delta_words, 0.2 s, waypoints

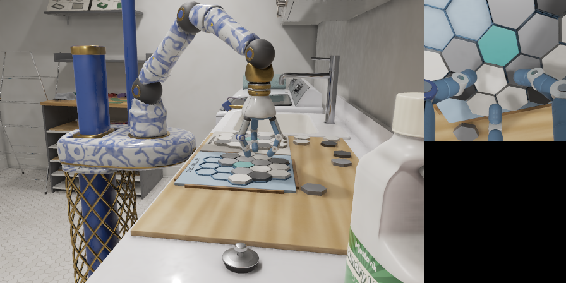R 123 252 917, 1 100 0, 82 -1 57, 50, tips 0 -33 146, 29 17 147, -29 17 147. Base. Camera 328, 0 24 97, 100 0 0

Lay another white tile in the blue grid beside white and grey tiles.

R right 29 away 47 ccw 6 open 1i500500500m500500500 B500500500
